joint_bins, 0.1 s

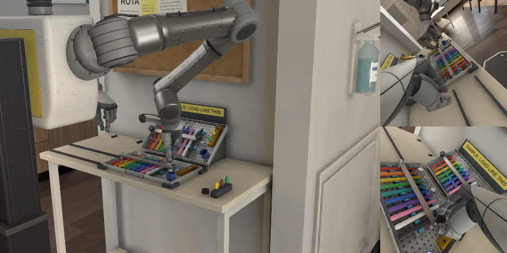R joints 94 43 -120 130 -160 53 -70, 452 -99 68, 0 0 -100, 86 51 0, 16, tips 16 33 134, 26 65 136, 7 66 135, -11 47 60. L joints 64 79 -95 107 -52 36 102, 469 248 117, 0 0 -100, -2 100 0, 4, tips 16 -35 134, 17 -61 136, 7 -49 68, -11 -47 61. Torso joints 822. Camera -645 -1021 545, 77 59 -25, 60 -80 -1

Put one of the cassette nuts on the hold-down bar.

125 129 131 127 129 128 124 4 128 128 128 128 128 128 128 128 128 128 128 128 128 128 128 128 128 128 128 10 128 128 128 128 128 128 128 128 128 128 128 128 128
